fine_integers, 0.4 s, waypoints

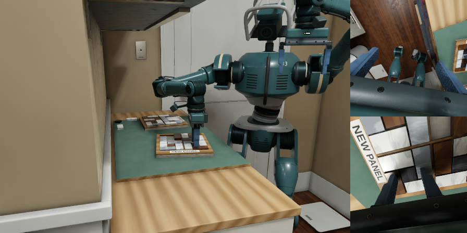R 445 -248 49, 0 1 -100, -93 -38 0, 45. L 480 96 335, 0 0 -100, 0 -100 0, 110. Base. Camera 1366 -12 398, -91 -32 -25, -33 95 -1
44511,-24814,4948,-26047,17494,86,4481,48035,9621,33533,-31416,-14,1,11000,0,0,0

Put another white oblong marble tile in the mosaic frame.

44457,-25042,5951,-26097,17527,-27,4481,48034,9620,33535,-31416,-13,1,11000,-29,-47,5
